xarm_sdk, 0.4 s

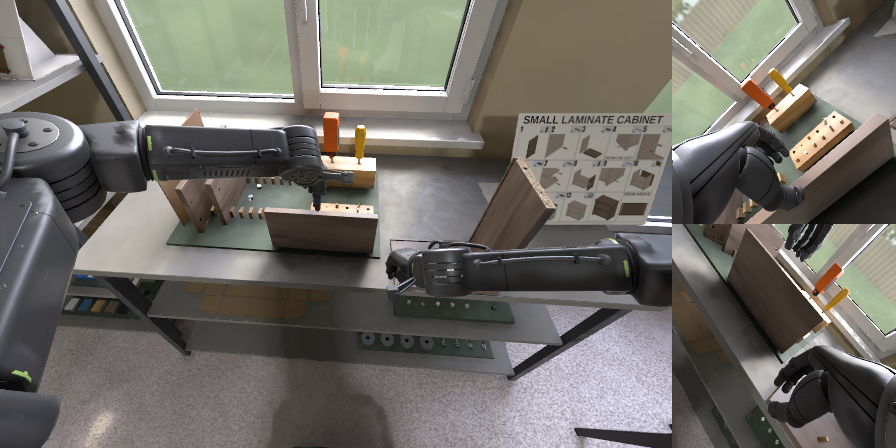R 472 -103 814, 0 0 -100, 95 30 0, 18, tips 12 24 104, 20 54 105, 5 55 105, -8 34 55, -18 33 50. L 602 75 925, 0 0 -100, -100 2 0, 39, tips 13 -14 104, 17 -65 105, 3 -65 105, -11 -67 102, -23 -67 92. Base. Head 4 47. Camera 134 5 1350, 68 5 -73, 7 -100 0
right.set_servo_cartesian([471.6, -102.6, 814.0, 179.9, 0.0, 107.4])
right.set_gripper_position(188)
right.move_thumb(12.3, 24.1, 104.3)
right.move_index(20.0, 54.4, 105.3)
right.move_middle(5.3, 54.7, 105.4)
right.move_ring(-8.2, 33.6, 55.3)
right.move_little(-17.5, 32.9, 50.0)
left.set_servo_cartesian([602.3, 75.4, 924.7, 179.8, 0.0, -90.9])
left.set_gripper_position(414)
left.move_thumb(12.6, -13.6, 104.2)
left.move_index(17.5, -65.4, 105.2)
left.move_middle(3.2, -65.5, 105.2)
left.move_ring(-10.7, -66.6, 102.4)
left.move_little(-23.3, -67.5, 91.5)
base.move(0.0, 0.0, 0.0)
head.move(4.0, 47.0)

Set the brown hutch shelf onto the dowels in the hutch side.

right.set_servo_cartesian([471.5, -102.6, 814.1, 179.8, 0.0, 107.4])
right.set_gripper_position(186)
right.move_thumb(12.2, 24.6, 104.3)
right.move_index(20.0, 53.9, 105.3)
right.move_ring(-8.2, 33.7, 54.7)
right.move_little(-17.3, 32.9, 50.0)
left.set_servo_cartesian([602.3, 76.0, 917.5, 179.9, -0.1, -90.9])
left.set_gripper_position(415)
left.move_thumb(12.7, -13.6, 104.4)
left.move_index(17.4, -65.5, 105.2)
left.move_middle(3.1, -65.4, 105.3)
left.move_ring(-10.8, -66.5, 102.4)
base.move(0.0, 0.1, 0.0)
